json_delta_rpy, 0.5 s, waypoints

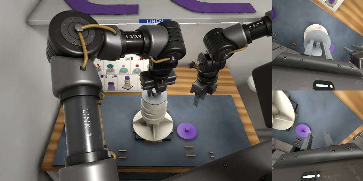R 491 -210 132, 0 0 -100, 41 -91 0, 38. L 516 -12 234, 25 -3 -97, -9 -100 0, 28. Base. Camera 27 221 814, 65 -22 -73, -34 -94 -2

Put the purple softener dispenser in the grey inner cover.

{"right": {"position": {"x": 0.1, "y": 0.1, "z": 0.8}}, "left": {"position": {"x": -3.1, "y": 3.2, "z": 20.0}, "rotation": {"roll": 0.4, "pitch": -0.3, "yaw": 0.0}, "grip": 0.29}, "base": {"forward": -0.3, "left": 0.0, "turn_left": 0.0}}
